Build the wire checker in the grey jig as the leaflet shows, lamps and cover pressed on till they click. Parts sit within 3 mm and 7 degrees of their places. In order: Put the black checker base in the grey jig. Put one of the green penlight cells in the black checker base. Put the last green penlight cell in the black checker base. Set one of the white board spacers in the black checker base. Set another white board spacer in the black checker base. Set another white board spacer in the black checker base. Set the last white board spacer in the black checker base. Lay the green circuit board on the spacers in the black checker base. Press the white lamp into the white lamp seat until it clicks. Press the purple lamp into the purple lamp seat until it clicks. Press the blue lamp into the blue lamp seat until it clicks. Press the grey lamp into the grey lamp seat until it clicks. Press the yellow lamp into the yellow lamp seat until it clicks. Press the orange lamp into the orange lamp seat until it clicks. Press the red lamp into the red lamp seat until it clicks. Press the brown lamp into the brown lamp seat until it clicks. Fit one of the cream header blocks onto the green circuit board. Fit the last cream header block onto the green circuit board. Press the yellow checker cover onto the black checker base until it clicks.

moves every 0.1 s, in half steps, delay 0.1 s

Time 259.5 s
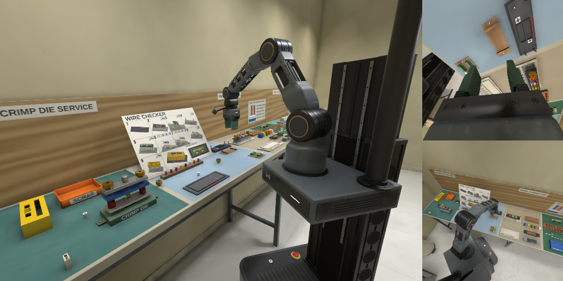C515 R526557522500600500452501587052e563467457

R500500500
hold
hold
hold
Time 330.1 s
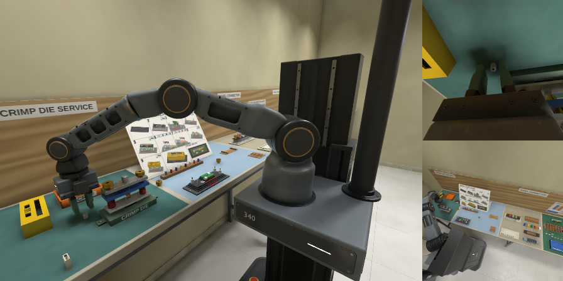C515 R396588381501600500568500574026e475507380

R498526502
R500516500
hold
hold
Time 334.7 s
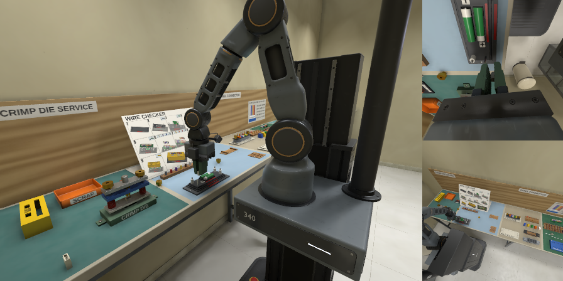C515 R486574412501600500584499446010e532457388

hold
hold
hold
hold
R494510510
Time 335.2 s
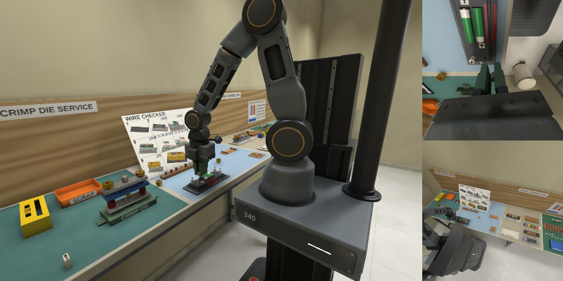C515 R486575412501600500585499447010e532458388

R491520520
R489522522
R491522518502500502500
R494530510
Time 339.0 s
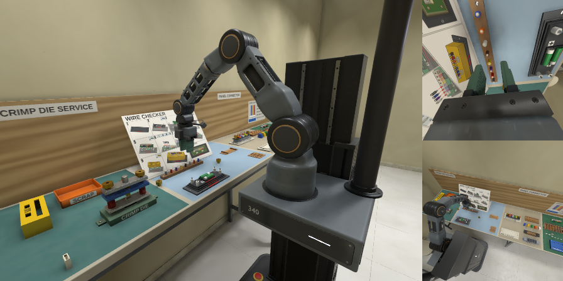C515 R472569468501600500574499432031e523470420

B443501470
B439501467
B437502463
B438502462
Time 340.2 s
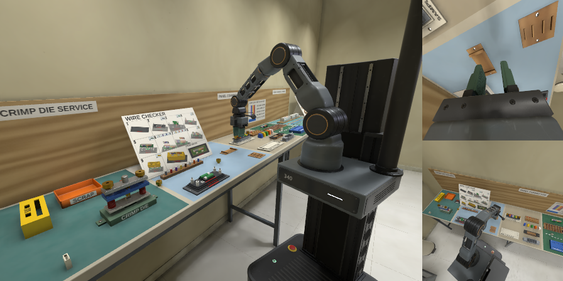C515 R537569523500600500556500417031e575470465

B487500508
B478500514
B471500520
B464499525
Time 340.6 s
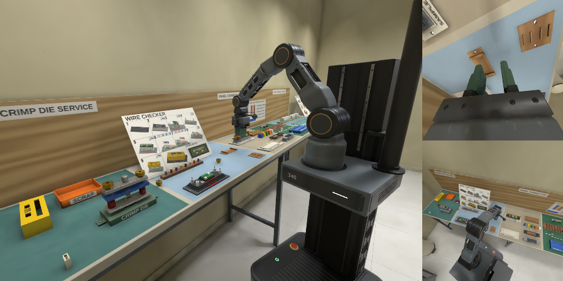C515 R540569525500600500558500419031e579470467

B458499530
B453498533
B447498536
B442498538
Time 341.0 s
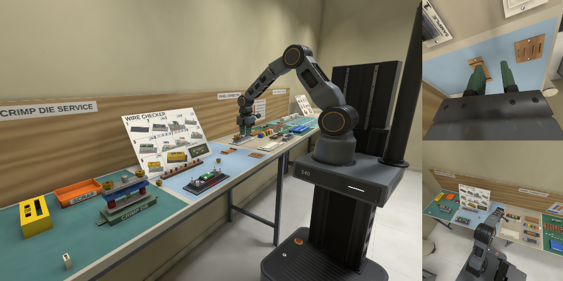C515 R550569529500600500567500426031e596470476

B438498540
B435497543
B433497545
R500500500 B431497545
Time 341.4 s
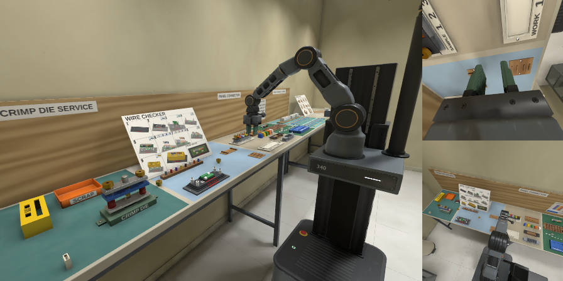C515 R561569536500600500576500435031e614470490

B430497545
B429497546
B430497545
B432497544
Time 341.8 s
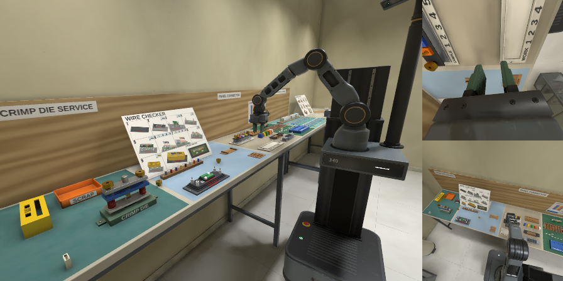C515 R573569545500600500584500446031e632470507

B434497543
B437497541
B441497538
B446498534
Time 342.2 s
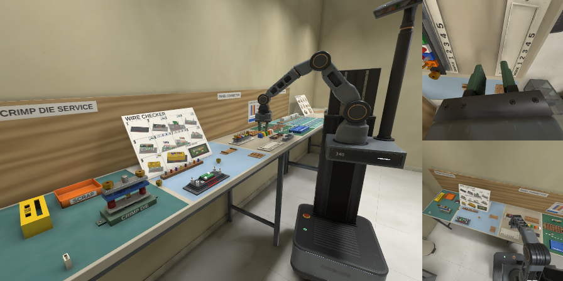C515 R582569555500600500591500458031e645470525

B450498530
B456498528
B462498524
B469499518
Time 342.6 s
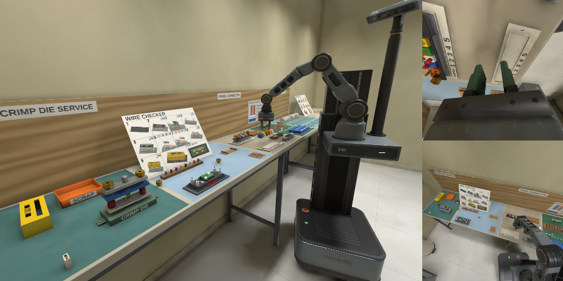C515 R587569562500600500594500466031e652470536

R500500500 B476499513
B483499510
B490499507
B495499501
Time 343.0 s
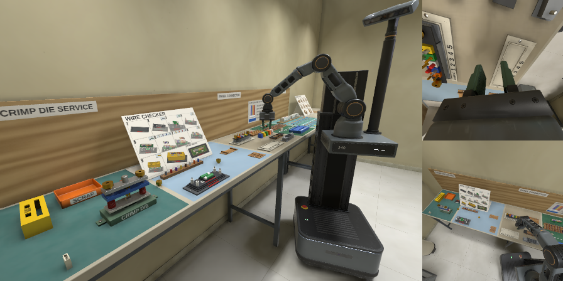C515 R590569567500600500595500469031e656470544

B492499495
B481499488
B468500478
R502500505 B458501466
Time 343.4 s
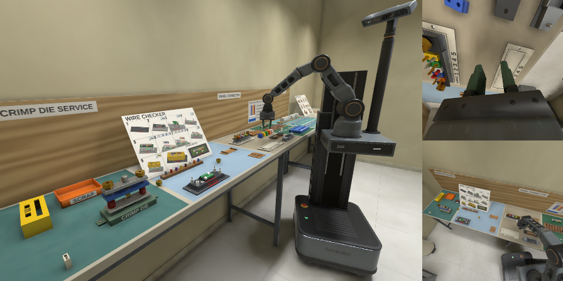C515 R594569577500600500594500467031e659470553

R501500504 B450502460
B443502457
B438503455
B436503453
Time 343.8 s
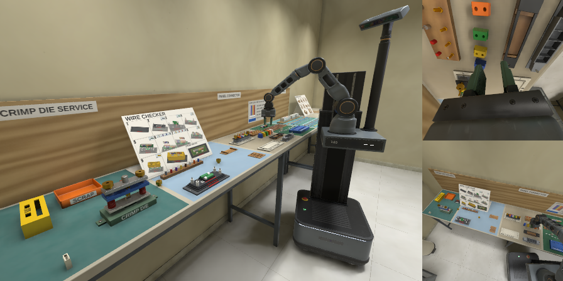C515 R608569613500600500590500456031e670470581

B437503454
B439503456
B443503459
B449503465
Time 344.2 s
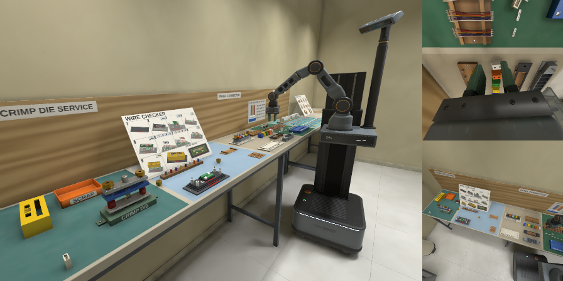C515 R629569650500600500583500444031e686470611

B458502472
B469502481
B480501488
R498500496 B491501496
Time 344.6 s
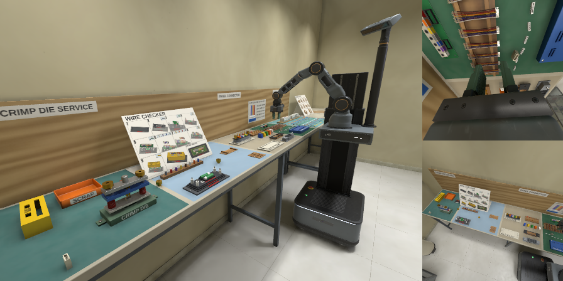C515 R642569669500600500579500439031e697470625

hold
hold
hold
hold
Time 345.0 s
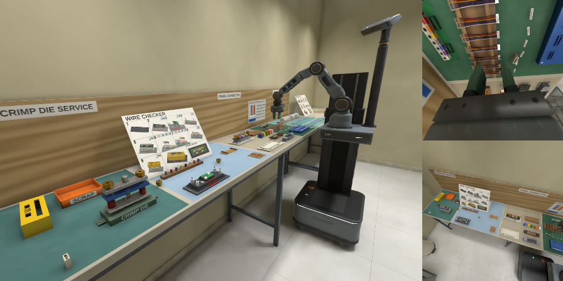C515 R642569669500600500579500439031e697470625

R482508522 B500500500
R462516546500502500500
R448520562
R444522566500502500500
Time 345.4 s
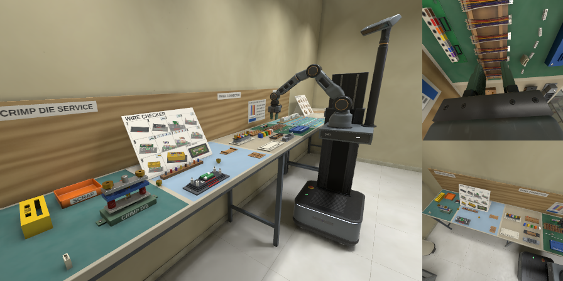C515 R635572677500600500579499438031e691477631

R442524568
R442524570502502502500
R446522564502502502500
R454520556
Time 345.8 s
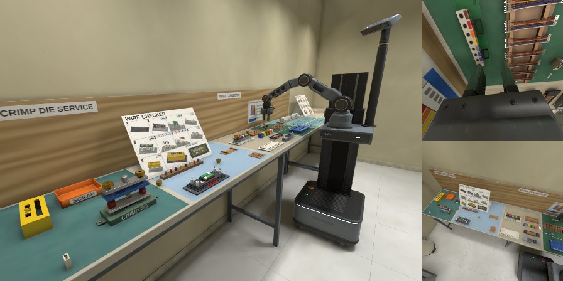C515 R623577692500600500578500437031e682494641

R470522536500502500500
R484522518
R494516506
R498510500
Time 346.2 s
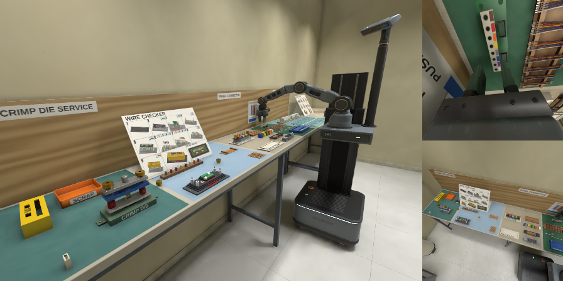C515 R618582697500600499577499436031e679504644

hold
R500500500
hold
R500500500
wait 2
R518516512
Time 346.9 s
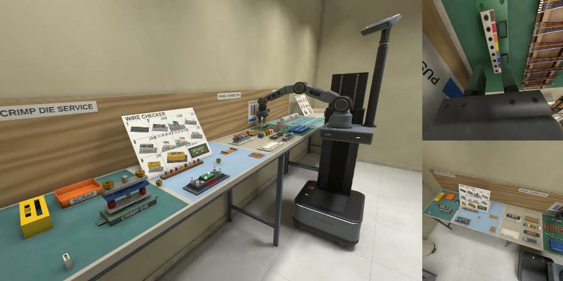C515 R618583697500600500577500436031e678504644

R532532522
R528538518
R514534510
R506522504
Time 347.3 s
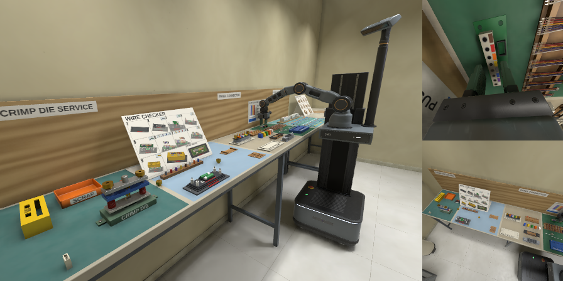C515 R624590701500600500577500436031e680506647

R502508502
hold
R500498500500502500468
hold
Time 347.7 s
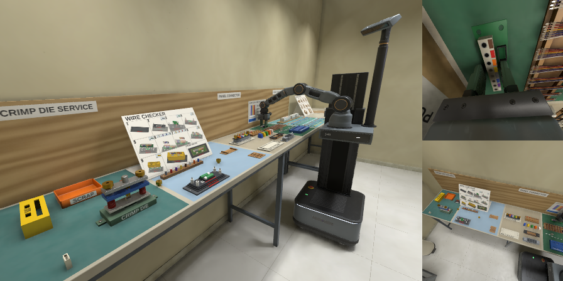C515 R624591701500600500577500436031e680506647

hold
hold
hold
hold
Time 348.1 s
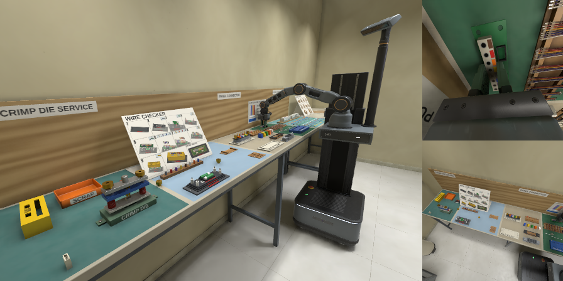C515 R624591701500600500576500436019e680506647

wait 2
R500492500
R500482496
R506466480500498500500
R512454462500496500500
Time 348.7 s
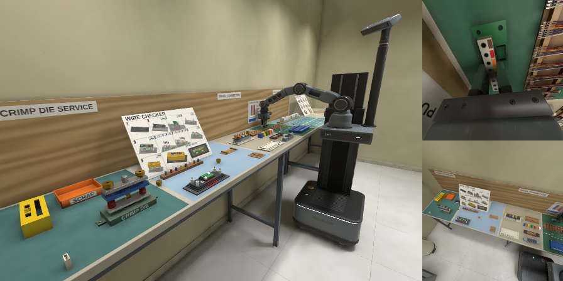C515 R624588700500600500577500436018e681502646

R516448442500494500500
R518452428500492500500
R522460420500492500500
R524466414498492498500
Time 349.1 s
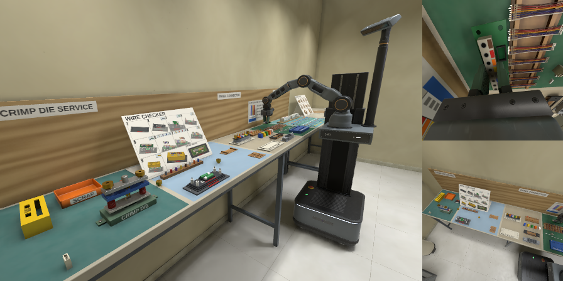C515 R628578687500600500580500440018e686485636

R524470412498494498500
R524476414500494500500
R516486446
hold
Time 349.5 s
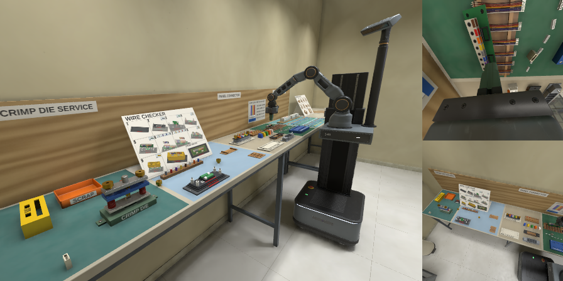C515 R633571669500600501583501444000e691474626

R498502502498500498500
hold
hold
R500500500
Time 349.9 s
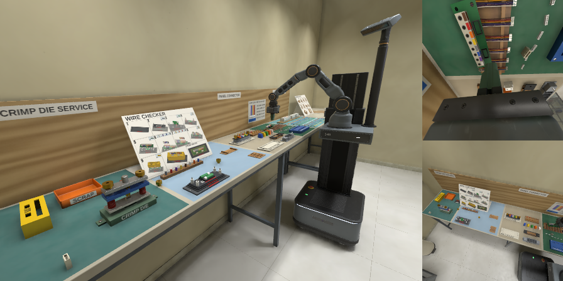C515 R633571668500600500583500444000e691475627

hold
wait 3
R488508514500498500532
R474516530
R470522534500498500500
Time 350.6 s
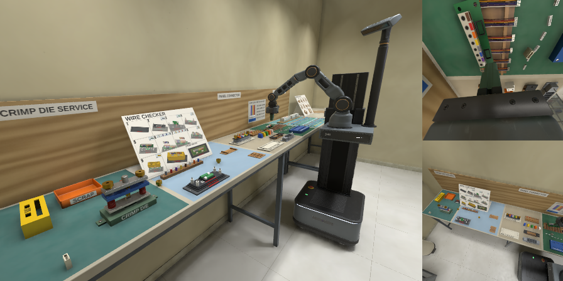C515 R630573671501600500583499445001e689478629

R474522528500498502500
R484520518502498502500
R492518508
R496514502
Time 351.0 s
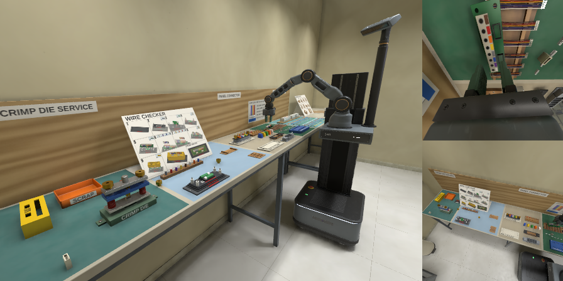C515 R626578676500600500584500446032e685483632

R498508502
hold
hold
R502502498
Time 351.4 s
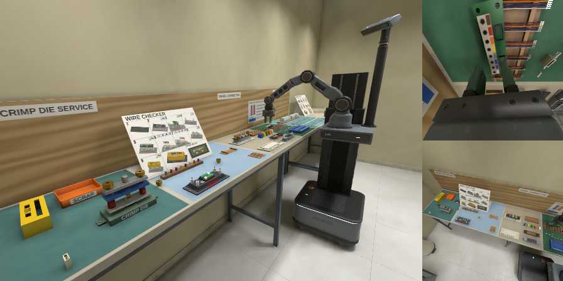C515 R626579676500600500584500446032e684484632

hold
R500500500
hold
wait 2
R510516514
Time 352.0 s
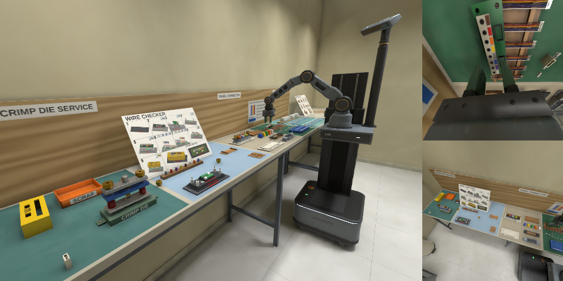C515 R626579676500600500584500446032e684484632

R518532528
R514538526498500500500
R506534512
R504522502
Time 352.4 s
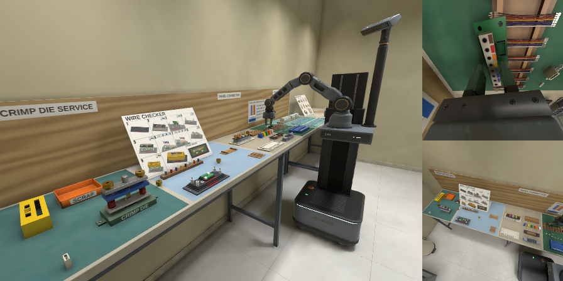C515 R629587680500600500584500446032e684488636

hold
R500500500
R498498500500500500468
hold
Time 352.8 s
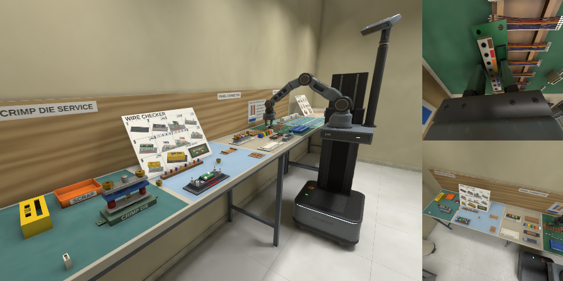C515 R629587680500600500584500446032e683488637

R500500500
hold
hold
hold
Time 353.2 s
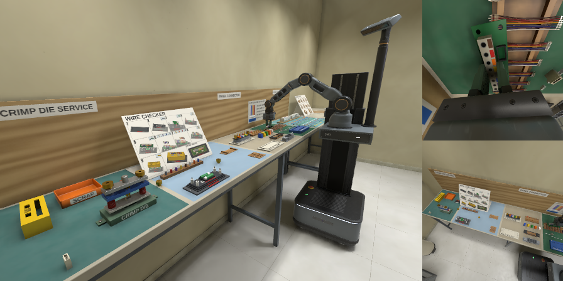C515 R629588680500600500584500446019e683488637

hold
hold
R500492500
R502482496
R510466478
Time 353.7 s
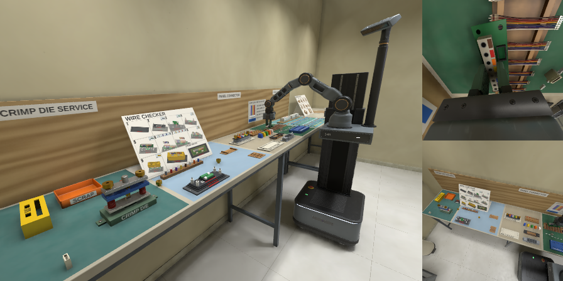C515 R629586680500600500584500446018e684488637

R518454458
R526448440500498500500
R532450428
R536454420498498498500
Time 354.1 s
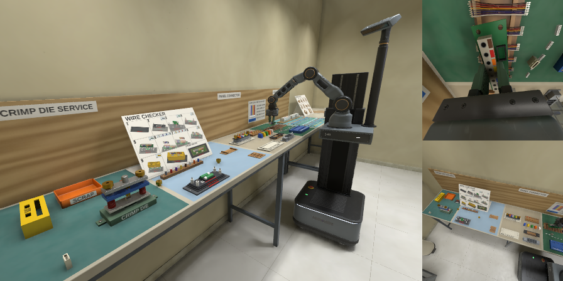C515 R635575668499600500584501446018e691475627

R536458418
R532464428500498498500
R524472444
R514484470
